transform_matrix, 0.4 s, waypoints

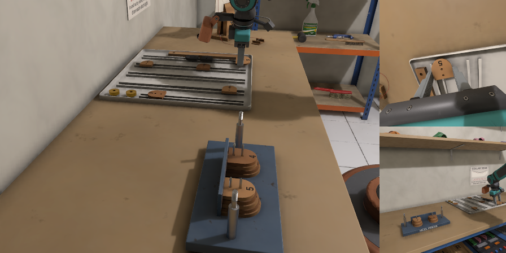R 631 -234 834, 1 -27 -96, -4 96 -27, 47. Camera 589 957 1213, 16 -86 -48, -98 -18 1
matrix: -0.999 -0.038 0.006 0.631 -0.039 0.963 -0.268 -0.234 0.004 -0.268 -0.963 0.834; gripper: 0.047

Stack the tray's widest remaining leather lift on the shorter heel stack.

matrix: -0.999 -0.039 0.005 0.628 -0.039 0.969 -0.242 -0.169 0.004 -0.242 -0.970 0.915; gripper: 0.038
